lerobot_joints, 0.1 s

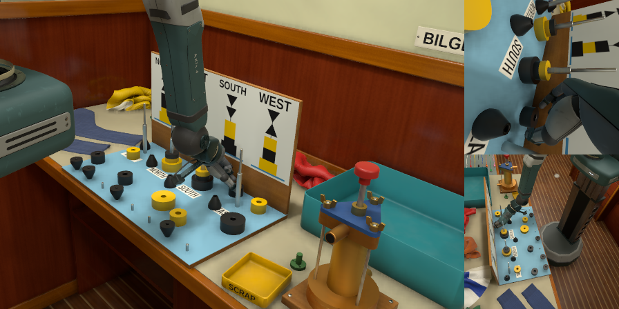R joints 6 80 89 -41 -54, 669 -80 865, 37 -53 -77, 82 57 0, 29, tips 15 16 124, 15 77 126, 6 43 74. Torso joints 868. Camera -267 -483 1400, 83 37 -41, 43 -90 6
{"j1.pos": 5.7, "j2.pos": 79.7, "j3.pos": 88.5, "j4.pos": -40.5, "j5.pos": -54.3, "grip.pos": 30, "thumb_x.pos": 15.2, "thumb_y.pos": 16.1, "thumb_z.pos": 124.3, "index_x.pos": 15.2, "index_y.pos": 77.2, "index_z.pos": 125.5, "middle_x.pos": 6.0, "middle_y.pos": 43.4, "middle_z.pos": 74.3, "t1.pos": 867.7}

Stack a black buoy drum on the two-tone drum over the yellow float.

{"j1.pos": 5.7, "j2.pos": 81.8, "j3.pos": 86.7, "j4.pos": -40.7, "j5.pos": -54.3, "grip.pos": 23, "thumb_x.pos": 15.2, "thumb_y.pos": 21.1, "thumb_z.pos": 124.3, "index_x.pos": 15.2, "index_y.pos": 72.2, "index_z.pos": 125.5, "middle_x.pos": 6.0, "middle_y.pos": 43.5, "middle_z.pos": 74.4, "t1.pos": 867.8}
